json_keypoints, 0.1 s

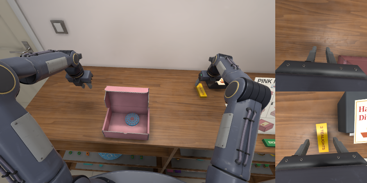R 696 -378 70, 24 1 -97, 6 -100 0, 76. L 546 319 158, 26 0 -97, 0 -100 0, 30. Base. Camera 53 5 683, 67 5 -74, 7 -100 0
{"right": {"points": [667.5, -379.3, 186.4, 693.4, -329.8, 69.9, 699.4, -425.4, 70.0]}, "left": {"points": [515.3, 319.5, 273.7, 546.3, 294.1, 157.9, 546.4, 344.0, 157.7]}, "base": [0.0, 0.0, 0.000]}

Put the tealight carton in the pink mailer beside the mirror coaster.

{"right": {"points": [666.3, -382.2, 173.6, 692.0, -332.6, 57.1, 698.4, -428.2, 57.2]}, "left": {"points": [515.2, 319.5, 273.7, 546.4, 294.1, 157.9, 546.4, 344.0, 157.7]}}
